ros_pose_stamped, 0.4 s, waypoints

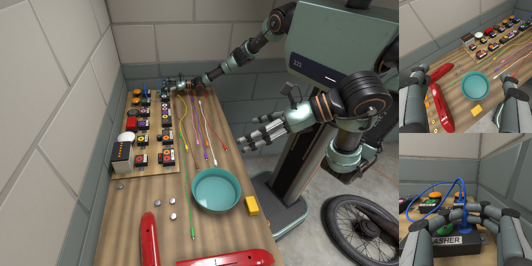R 455 -714 73, 91 -42 -3, -42 -91 8, 3, tips 0 -12 130, 12 8 130, -12 9 131. L 498 116 365, 56 -56 -61, -79 -57 -22, 126, tips 0 75 145, 12 -74 147, -12 -74 147. Base. Camera 810 386 710, -37 -64 -67, -88 48 2
right_pose: {position: {x: 0.4550, y: -0.7136, z: 0.0730}, orientation: {x: 0.708, y: -0.128, z: 0.672, w: 0.175}}
right_gripper: {position: 0.0031}
right_thumb: {thumb_x: 0.0000, thumb_y: -0.0117, thumb_z: 0.1296}
right_index: {index_x: 0.0115, index_y: 0.0081, index_z: 0.1298}
right_middle: {middle_x: -0.0115, middle_y: 0.0089, middle_z: 0.1313}
left_pose: {position: {x: 0.4975, y: 0.1158, z: 0.3653}, orientation: {x: 0.775, y: -0.452, z: 0.428, w: 0.109}}
left_gripper: {position: 0.1261}
left_thumb: {thumb_x: 0.0000, thumb_y: 0.0751, thumb_z: 0.1454}
left_index: {index_x: 0.0115, index_y: -0.0741, index_z: 0.1465}
left_middle: {middle_x: -0.0115, middle_y: -0.0741, middle_z: 0.1465}
base: {forward: 0.0000, left: 0.0000, turn_left: 0.000}

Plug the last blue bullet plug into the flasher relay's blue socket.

right_pose: {position: {x: 0.4480, y: -0.7138, z: 0.0513}, orientation: {x: 0.722, y: -0.133, z: 0.657, w: 0.175}}
right_gripper: {position: 0.0000}
right_thumb: {thumb_x: 0.0000, thumb_y: 0.0099, thumb_z: 0.1123}
right_index: {index_x: 0.0115, index_y: -0.0078, index_z: 0.1193}
right_middle: {middle_x: -0.0115, middle_y: -0.0124, middle_z: 0.1171}
left_pose: {position: {x: 0.4981, y: 0.1161, z: 0.3648}, orientation: {x: 0.775, y: -0.452, z: 0.427, w: 0.110}}
base: {forward: 0.0000, left: -0.0001, turn_left: 0.000}
